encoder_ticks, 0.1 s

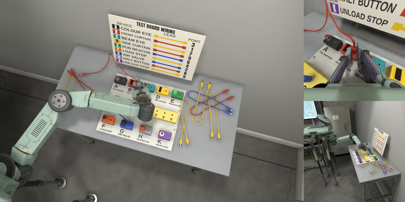R joints 4 105 102 75 122 106 -111, 846 -267 926, 62 53 -58, 64 -77 -2, 13. Torso joints 603. Base. Camera 439 -551 2020, 31 15 -94, 43 -90 -1
2089,3237,3208,2900,3439,3257,788,13,603,0,0,2048

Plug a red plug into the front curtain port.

2087,3236,3205,2896,3432,3255,794,8,602,0,0,2048
